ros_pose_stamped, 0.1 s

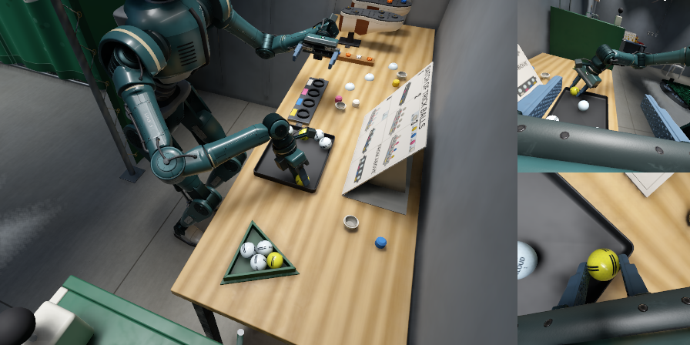R 561 -186 32, 43 4 -90, 75 -58 33, 41. L 480 130 249, 0 -100 -7, -100 -1 3, 110. Base. Camera 690 -840 794, -25 61 -75, 92 38 0
right_pose: {position: {x: 0.5613, y: -0.1858, z: 0.0322}, orientation: {x: 0.866, y: 0.450, z: 0.203, w: 0.084}}
right_gripper: {position: 0.0412}
left_pose: {position: {x: 0.4801, y: 0.1304, z: 0.2494}, orientation: {x: 0.526, y: -0.508, z: 0.476, w: 0.488}}
left_gripper: {position: 0.1100}
base: {forward: 0.0000, left: 0.0000, turn_left: 0.000}

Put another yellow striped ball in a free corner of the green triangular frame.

right_pose: {position: {x: 0.5604, y: -0.1916, z: 0.0592}, orientation: {x: 0.866, y: 0.450, z: 0.203, w: 0.084}}
right_gripper: {position: 0.0372}
base: {forward: 0.0000, left: 0.0002, turn_left: 0.000}
